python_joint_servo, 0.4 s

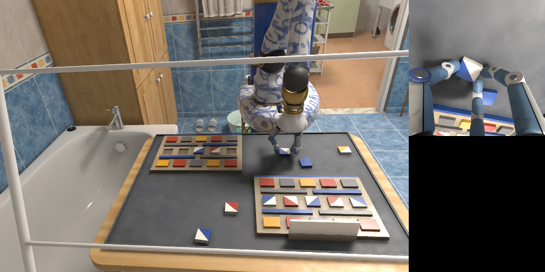R joints -29 22 -26 128 18 33 -89, 412 40 28, 0 0 -100, 19 98 1, 29, tips 0 -39 146, 12 7 145, -11 8 146. Torso joints 471. Base. Camera 1231 -101 593, -84 -14 -52, -12 99 -8
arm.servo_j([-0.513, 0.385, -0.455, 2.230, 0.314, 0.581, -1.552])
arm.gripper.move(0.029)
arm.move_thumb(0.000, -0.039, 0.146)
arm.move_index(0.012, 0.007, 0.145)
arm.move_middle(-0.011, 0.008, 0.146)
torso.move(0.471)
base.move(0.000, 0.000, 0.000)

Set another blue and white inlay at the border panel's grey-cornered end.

arm.servo_j([-0.559, 0.319, -0.584, 2.222, 0.290, 0.664, -1.236])
arm.gripper.move(0.013)
arm.move_thumb(0.000, -0.031, 0.145)
arm.move_index(0.010, 0.005, 0.145)
arm.move_middle(-0.008, 0.002, 0.144)
